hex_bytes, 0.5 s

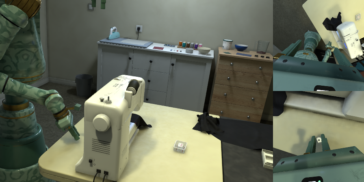R -228 647 1099, 49 87 9, 19 -1 -98, 19. L -187 74 1403, 0 100 0, 50 0 -87, 110. Camera 679, 3 34 94, 100 -8 0

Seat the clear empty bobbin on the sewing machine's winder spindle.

8BBBA33F682D7FB7B1E5C7FC8017FF800800800000
